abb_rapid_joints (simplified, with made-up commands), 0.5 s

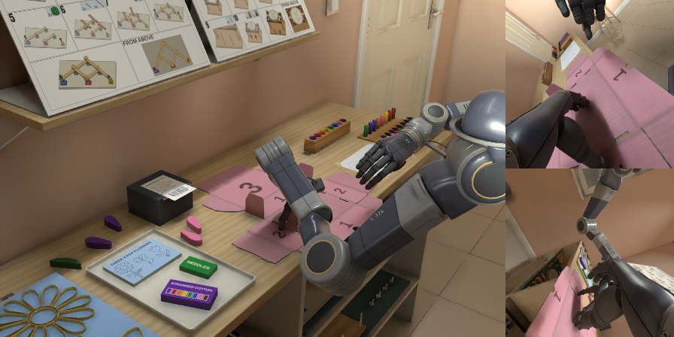R joints 74 69 -109 117 123 -30 -100, 378 -50 103, 45 48 -75, -24 87 42, 66, tips 15 8 125, 21 88 126, 4 90 125, -12 90 122, -28 90 109. L joints 31 50 -62 78 73 -78 -62, 511 66 15, 13 -2 -99, 1 100 -1, 96, tips 15 10 122, 22 -106 124, 4 -106 125, -12 -106 122, -28 -104 102. Torso joints 540. Base. Camera -114 1087 727, 54 -72 -44, -80 -60 2
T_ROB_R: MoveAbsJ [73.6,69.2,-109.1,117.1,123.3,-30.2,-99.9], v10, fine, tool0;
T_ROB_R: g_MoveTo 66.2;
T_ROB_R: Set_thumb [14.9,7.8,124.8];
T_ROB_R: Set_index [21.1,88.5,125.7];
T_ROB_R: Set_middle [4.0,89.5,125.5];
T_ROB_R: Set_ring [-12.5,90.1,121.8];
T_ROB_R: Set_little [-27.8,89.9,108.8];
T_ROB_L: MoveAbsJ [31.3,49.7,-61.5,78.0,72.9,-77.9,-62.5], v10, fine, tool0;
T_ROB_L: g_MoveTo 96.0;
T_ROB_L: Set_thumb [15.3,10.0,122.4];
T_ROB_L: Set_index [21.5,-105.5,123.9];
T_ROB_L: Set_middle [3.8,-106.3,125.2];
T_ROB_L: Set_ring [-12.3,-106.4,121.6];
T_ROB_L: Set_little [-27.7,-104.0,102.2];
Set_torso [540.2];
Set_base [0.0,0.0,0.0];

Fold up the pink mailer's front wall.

T_ROB_R: MoveAbsJ [84.7,53.9,-127.4,115.3,112.9,-26.5,-123.2], v200, fine, tool0;
T_ROB_R: g_MoveTo 50.8;
T_ROB_R: Set_thumb [15.0,13.3,124.9];
T_ROB_R: Set_index [21.1,79.3,125.7];
T_ROB_R: Set_middle [4.0,79.6,125.5];
T_ROB_R: Set_ring [-12.5,80.2,121.7];
T_ROB_R: Set_little [-27.7,82.2,109.3];
T_ROB_L: MoveAbsJ [29.5,50.2,-63.2,76.1,70.5,-77.9,-60.9], v20, fine, tool0;
T_ROB_L: Set_thumb [16.7,7.7,123.4];
T_ROB_L: Set_index [21.6,-105.6,123.9];
T_ROB_L: Set_middle [2.2,-110.5,126.5];
T_ROB_L: Set_ring [-12.3,-106.6,121.6];
T_ROB_L: Set_little [-27.6,-104.1,102.2];
Set_torso [539.1];
